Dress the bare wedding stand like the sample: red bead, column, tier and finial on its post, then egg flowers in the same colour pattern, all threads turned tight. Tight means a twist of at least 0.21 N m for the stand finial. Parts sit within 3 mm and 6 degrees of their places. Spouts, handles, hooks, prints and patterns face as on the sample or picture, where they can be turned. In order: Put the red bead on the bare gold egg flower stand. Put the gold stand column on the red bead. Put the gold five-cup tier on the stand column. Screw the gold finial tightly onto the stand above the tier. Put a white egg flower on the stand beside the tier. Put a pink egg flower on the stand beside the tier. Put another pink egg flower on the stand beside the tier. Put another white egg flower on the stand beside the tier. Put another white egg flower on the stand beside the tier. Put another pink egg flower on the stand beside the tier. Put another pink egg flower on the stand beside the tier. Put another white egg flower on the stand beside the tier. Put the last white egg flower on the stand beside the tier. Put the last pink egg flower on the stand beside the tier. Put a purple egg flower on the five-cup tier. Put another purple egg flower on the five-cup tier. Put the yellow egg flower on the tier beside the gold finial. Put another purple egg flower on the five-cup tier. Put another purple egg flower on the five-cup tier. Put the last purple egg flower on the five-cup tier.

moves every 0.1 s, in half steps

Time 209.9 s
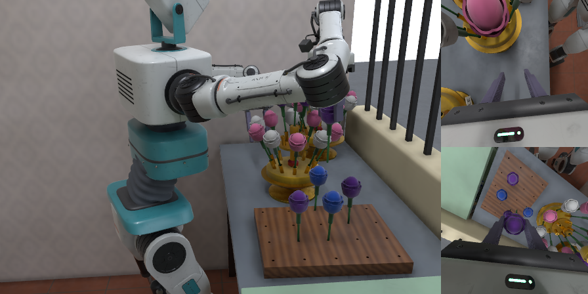C521 R571582513508600500458503591052e548541445 L535644627508591459402500481054e455581666

R473424561499506494500e496414548
R465444578501506493500e494420560
R461464586501506493500e500438568
R457482593500504496500e506454576
R456496595502504495500e506462581
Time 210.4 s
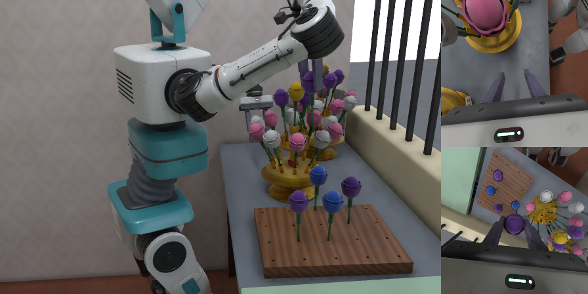C521 R561568534514599499463506593052e548522463 L535644627508591459402500481054e455581666

R456502595502504495500e503468582
R453502594503504497500e498470587
R453504594501504497500e493472589
R456506595502504495500
R456510595502504495500
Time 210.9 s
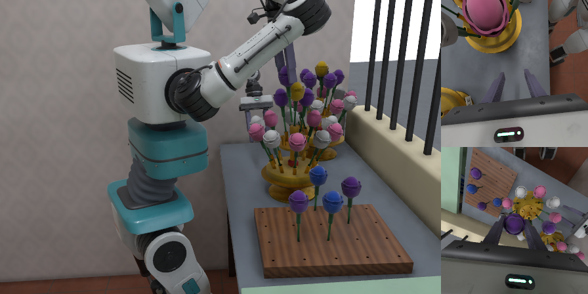C521 R549569561519598498467508594052e547513488 L535644627508591459402500481054e455581666

R457518588502504495500
R469544563502504495500
R485568535502504495500
R498564514
R502544504
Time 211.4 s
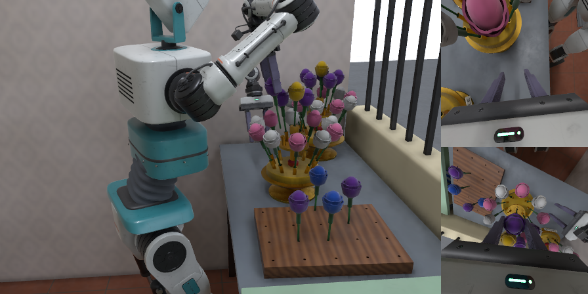C521 R542582576523597498471508595052e545515504 L535644627508591459402500481054e455581666

R502522499
hold
hold
hold
R503506501499500498500
R507514501501500497500
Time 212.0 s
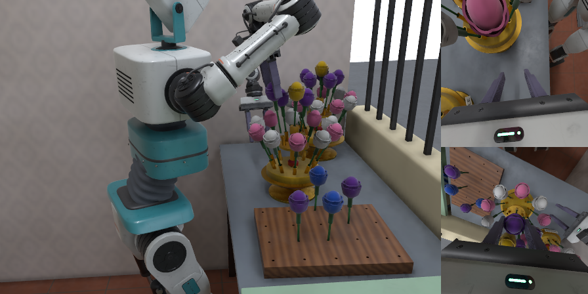C521 R542585576523597499471508595052e546516505 L535644627508591459402500481054e455581666

R507520501501500497500
R506522499
R505524502
R505526502
R504528500
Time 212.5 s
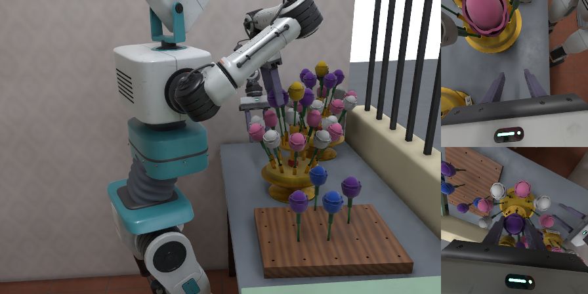C521 R544591576524597499471508595052e548519505 L535644628508591459402500481054e455581666

R504524500
R503512501
hold
R500500500
hold
R500500500500500500518
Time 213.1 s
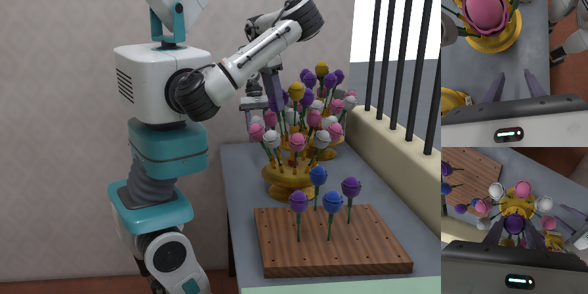C521 R545595576524597499471508595052e549520506 L535644627508591459402500481054e455581666

hold
hold
hold
hold
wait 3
R497484499
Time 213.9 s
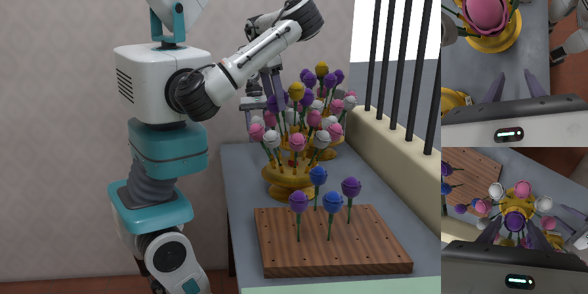C521 R545595576524597499471508595070e549520506 L535644627508591459402500481054e455581666

R493464499
R490446498
R491434495501502502500
R505428482500508504500e485472476
R522432466501512506500
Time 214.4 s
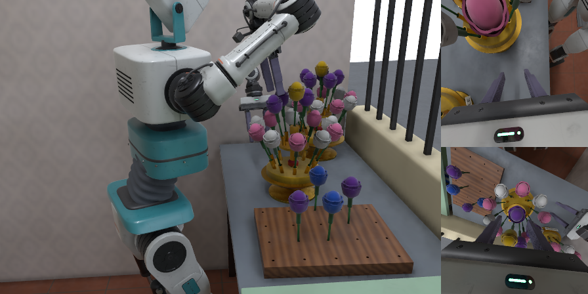C521 R543580574523597499474508596070e545514502 L535644628508591459402500481054e455581666

R538470445502512508500
R552514427502512508500
R559538422501512506500
R559540422500510504500
R557540423501510506500
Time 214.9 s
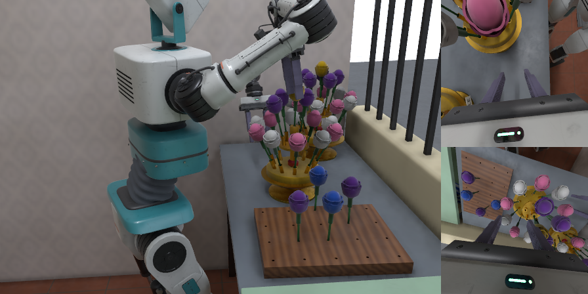C521 R557582556516599498484504599070e551520482 L535644627508591459402500481054e455581666

R557540423501510506500
R557542423500510504500
R556540426500510504500e500534432
R555540424501510506500e494532434
R557538423501512506500
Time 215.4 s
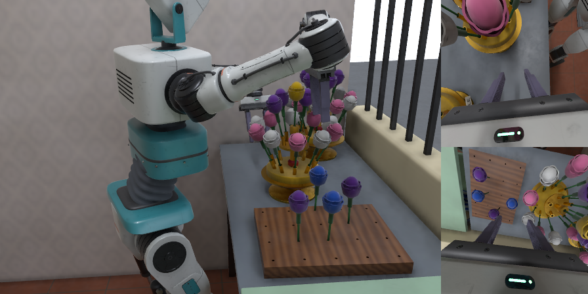C521 R573593534510600499493502600070e552530462 L535644628508591459402500481054e455581666

R558540425500512504500
R556544426500510504500
R551554430503510505500
R547564439503512505500
R531580457501512506500
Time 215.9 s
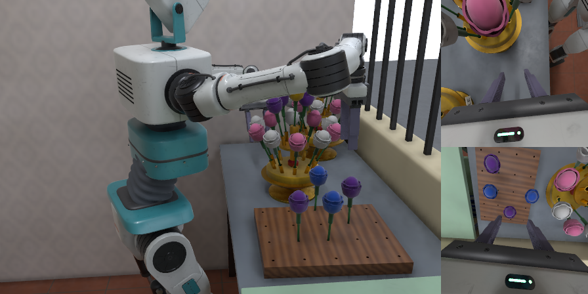C521 R587607515504600500504500600070e550542449 L535644627508591459402500481054e455581666

R518592476500510504500e503526492
R507592490499508503500
R501584497501506502500
R500578500
R500568500500502500500
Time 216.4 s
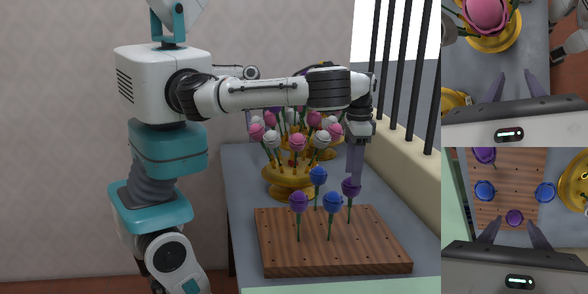C521 R590631511500600500511500599070e552549448 L535644628508591459402500481054e455581666

R500554500
R498540501
R501520502
R500506500
hold
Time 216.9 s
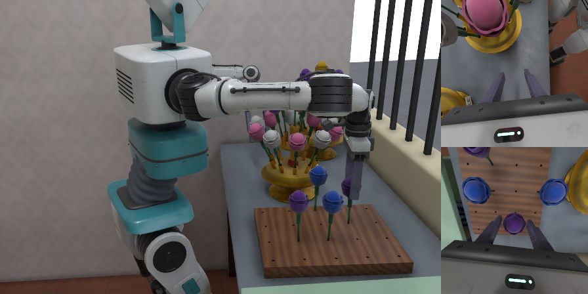C521 R590640512500600500511501599070e553553450 L535644627508591459402500481054e455581666

hold
R500498500500500500480
hold
hold
hold
R501500502500500500496
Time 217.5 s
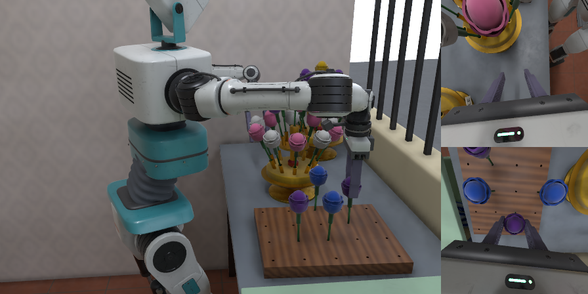C521 R590640511500600500511500599053e553553449 L535644627508591459402500481054e455581666

hold
hold
hold
R497484499
R497464499
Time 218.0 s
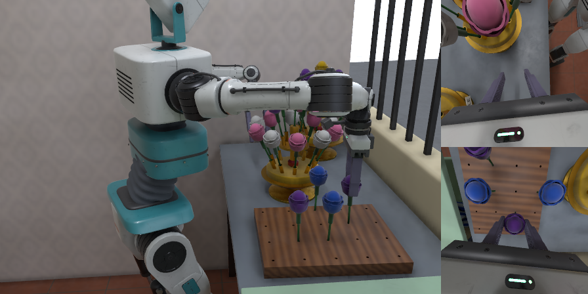C521 R589638512500600500511500599052e553552449 L535644627508591459402500481054e455581666

R497442499501502502500
R498424501501504502500
R502410510500508504500e496464506
R506402523501510506500
R509404540500510509500
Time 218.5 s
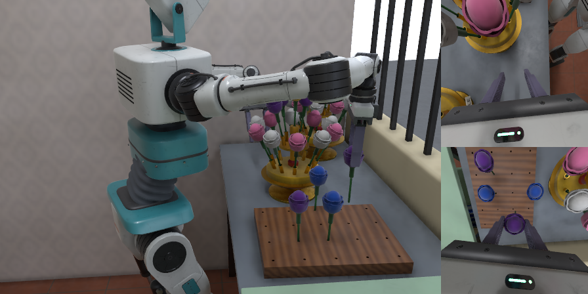C521 R590615515496600501518500598052e552545450 L535644627508591459402500481054e455581666

R513412553499510507500
R518424567501510506500
R518430578501510506500
R515436581501510506500
R510436584500510504500
